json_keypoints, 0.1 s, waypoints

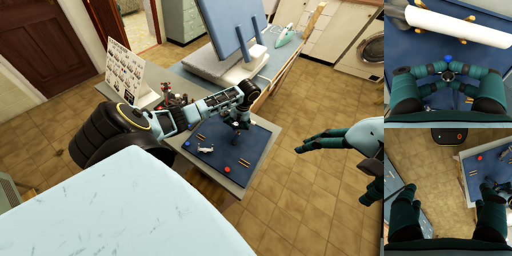R 411 -19 332, 0 0 -100, 0 100 0, 112, tips 19 -66 131, 19 66 131, -19 66 131, -19 -66 131. L 527 294 49, 1 0 -100, 51 -86 1, 0, tips 19 8 109, 19 -8 109, -19 -8 109, -19 8 109. Base. Head 54 53. Camera 98 60 633, 35 48 -80, 81 -59 0
{"right": {"points": [411.5, -18.8, 451.9, 411.2, -84.8, 332.0, 411.2, 46.9, 331.8], "thumb": [18.6, -65.8, 131.2], "index": [18.6, 65.7, 131.2], "middle": [-18.6, 65.7, 131.2], "ring": [-18.6, -65.7, 131.2]}, "left": {"points": [526.5, 294.0, 168.5, 532.5, 284.9, 48.6, 522.2, 302.4, 48.4], "thumb": [18.6, 8.2, 108.8], "index": [18.6, -8.3, 109.1], "middle": [-18.6, -7.8, 109.1], "ring": [-18.6, 8.1, 109.1]}, "base": [0.0, 0.0, 0.000], "head": [0.942, 0.933]}

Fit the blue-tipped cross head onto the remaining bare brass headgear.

{"right": {"points": [411.0, -18.4, 452.0, 410.9, -84.4, 332.1, 410.9, 47.3, 331.9]}, "left": {"points": [492.6, 355.4, 216.7, 497.2, 346.3, 96.7, 488.1, 364.4, 96.7], "thumb": [18.6, 2.2, 103.8], "index": [18.6, 0.7, 101.1], "middle": [-18.6, 2.2, 101.1], "ring": [-18.6, -1.9, 101.1]}, "base": [0.0, -0.1, -0.001], "head": [0.930, 0.933]}
